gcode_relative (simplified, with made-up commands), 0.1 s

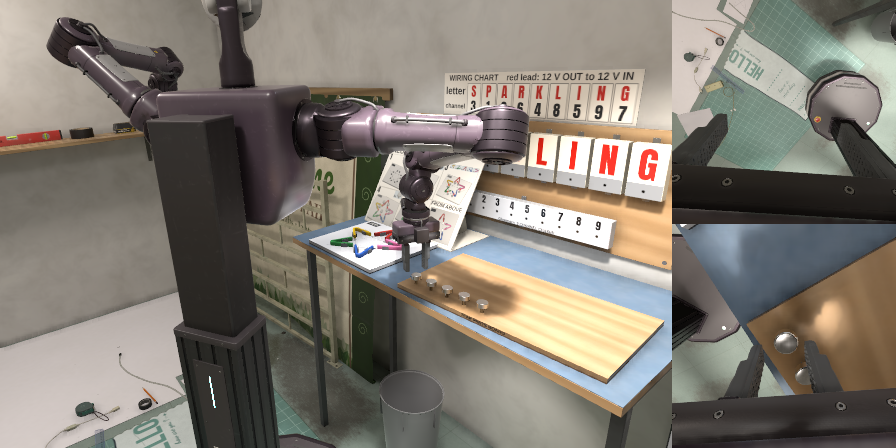R 275 -335 67, -1 0 -100, 61 -79 0, 40. L 327 462 331, 0 0 -100, 0 -100 0, 110. Base. Camera -777 -601 571, 86 40 -33, 40 -91 -5

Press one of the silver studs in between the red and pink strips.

T1 G91 G1 X0.6 Y-0.3 Z-3.4
